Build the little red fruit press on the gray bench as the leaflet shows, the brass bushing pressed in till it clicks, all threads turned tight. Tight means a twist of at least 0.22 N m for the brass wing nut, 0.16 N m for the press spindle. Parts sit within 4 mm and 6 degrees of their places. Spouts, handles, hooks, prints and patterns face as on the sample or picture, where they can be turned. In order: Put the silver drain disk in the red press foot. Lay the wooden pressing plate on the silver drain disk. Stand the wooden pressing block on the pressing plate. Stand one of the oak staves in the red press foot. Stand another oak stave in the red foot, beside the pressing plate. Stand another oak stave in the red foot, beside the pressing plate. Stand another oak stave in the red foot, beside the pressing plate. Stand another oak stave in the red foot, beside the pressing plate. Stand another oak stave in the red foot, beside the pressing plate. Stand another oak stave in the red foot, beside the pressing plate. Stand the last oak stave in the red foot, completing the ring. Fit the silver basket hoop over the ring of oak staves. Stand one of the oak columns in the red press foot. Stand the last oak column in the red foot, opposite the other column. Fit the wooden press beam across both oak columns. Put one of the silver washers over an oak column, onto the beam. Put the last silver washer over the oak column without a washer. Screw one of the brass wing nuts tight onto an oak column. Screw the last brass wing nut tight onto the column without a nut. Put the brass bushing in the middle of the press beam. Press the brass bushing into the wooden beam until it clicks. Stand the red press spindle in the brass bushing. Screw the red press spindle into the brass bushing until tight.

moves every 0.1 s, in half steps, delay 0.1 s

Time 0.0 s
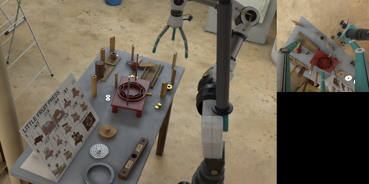C541 R563769649500600500482500402175t500404700i583548700m417548700e650718647

R503498497
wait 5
R500496497
hold
hold
hold
R503492497
R504482496501500501500e507484499
R507464496e510464496
R507448496e510444493
R507434496e506434492
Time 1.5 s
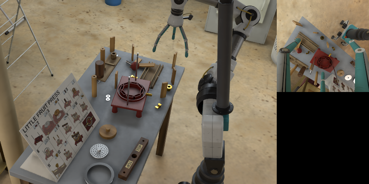C541 R564766649500600500482500402175t500404700i583548700m417548700e652712645

R503434497e505434493
R500438497e503436497
R500442497e503440500
R500448497e503442503
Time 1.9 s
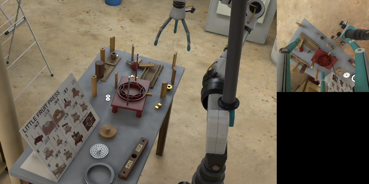C541 R564755649500600500482500402175t500404700i583548700m417548700e652701644

R500446497e504442502
R500448497e504442502
R500446497e503442500
R500448497e501442501
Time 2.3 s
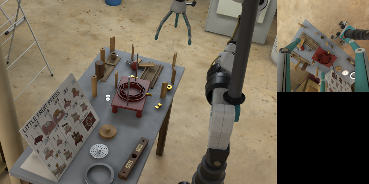C541 R564746649500600500482500402175t500404700i583548700m417548700e652690643

R499446499e500440500
R497450497e500440500
R497460497500500500500e500444503
R499476496e500462503
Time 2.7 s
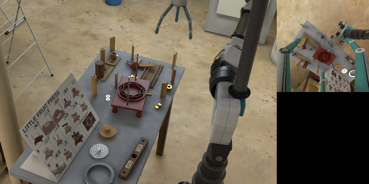C541 R564738649500600500482500402175t500404700i583548700m417548700e652679642

R500488497
hold
hold
hold
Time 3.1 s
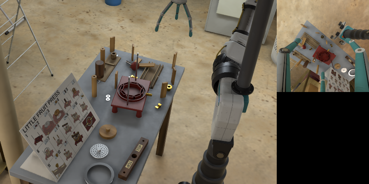C541 R563737649500600500482500402175t500404700i583548700m417548700e652676642

hold
B500502499
B498510495
B495522489
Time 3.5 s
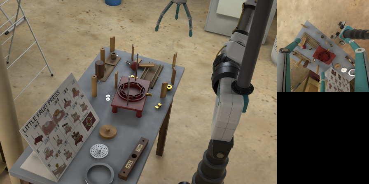C541 R564737649500600499481499402175t500404700i583548700m417548700e653676640

B491535483
B489547478
B487555474
B487560471
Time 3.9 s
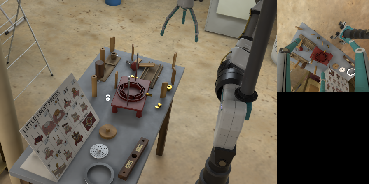C541 R572736632500600500476500403175t500404700i583548700m417548700e660675618

B486562470
B486561470
B487557471
B488551474
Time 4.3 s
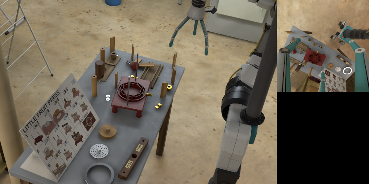C541 R582736608500600500467500406175t500404700i583548700m417548700e668676588

B490542479
B493531485
B496519491
hold
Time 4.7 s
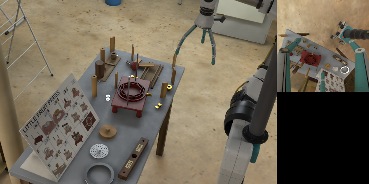C541 R586736595500600500462500407175t500404700i583548700m417548700e672677572

hold
hold
hold
hold
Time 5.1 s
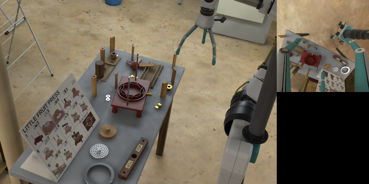C541 R587737598500600499462499407175t500404700i583548700m417548700e672677572

hold
hold
hold
hold
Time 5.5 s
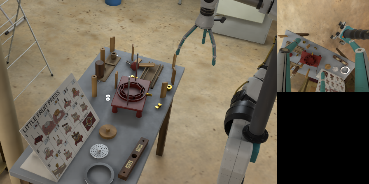C541 R586736596500600500462500407175t500404700i583548700m417548700e672676571

hold
hold
hold
R503500497499500501500
